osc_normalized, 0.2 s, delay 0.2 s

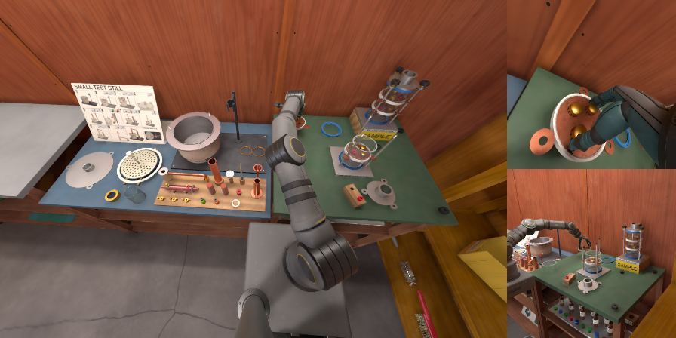R 699 -6 77, 1 -1 -100, 87 -50 1, 68, tips 12 -1 105, 18 81 107, 3 79 106. Base. Camera 11 163 666, 54 3 -84, 6 -100 0

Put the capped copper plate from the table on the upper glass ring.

[-0.138, -0.152, 0.197, 0.000, 0.000, 0.000, -0.33, 0.000, 0.000, 0.000, 0.000, 0.000, 0.000, 0.000, 0.000, 0.000, 0.000, 0.000, 0.000]
